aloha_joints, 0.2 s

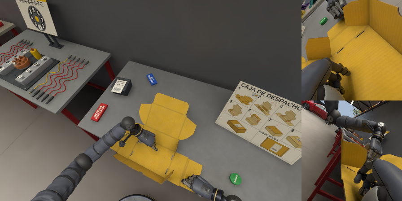R joints 7 41 -13 96 110 -75 -76, 417 -183 804, -2 54 -84, 10 84 53, 26, tips 16 18 107, 16 75 107, 6 44 74, -10 40 66, -21 39 60. L joints 36 21 -31 89 68 -89 -54, 514 86 814, 1 -1 -100, 1 100 -1, 69, tips 15 12 122, 15 -101 125, 6 -43 74, -10 -40 66, -21 -39 60. Torso joints 654. Base. Camera 315 -111 1702, 46 31 -83, 45 -89 -8
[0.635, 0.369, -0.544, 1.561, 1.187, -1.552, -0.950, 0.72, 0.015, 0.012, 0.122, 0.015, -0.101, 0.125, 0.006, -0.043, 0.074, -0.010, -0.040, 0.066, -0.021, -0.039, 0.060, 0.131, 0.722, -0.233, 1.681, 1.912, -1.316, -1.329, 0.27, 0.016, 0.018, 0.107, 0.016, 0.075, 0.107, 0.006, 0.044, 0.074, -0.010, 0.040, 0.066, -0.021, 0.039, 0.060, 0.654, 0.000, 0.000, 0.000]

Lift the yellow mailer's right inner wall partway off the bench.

[0.623, 0.370, -0.553, 1.548, 1.177, -1.546, -0.958, 0.56, 0.019, 0.009, 0.123, 0.017, -0.093, 0.127, 0.006, -0.043, 0.074, -0.010, -0.040, 0.066, -0.021, -0.039, 0.059, 0.167, 0.750, -0.219, 1.777, 1.918, -1.306, -1.205, 0.27, 0.017, 0.018, 0.107, 0.016, 0.075, 0.107, 0.006, 0.044, 0.074, -0.010, 0.041, 0.067, -0.021, 0.039, 0.059, 0.653, 0.000, 0.000, 0.000]
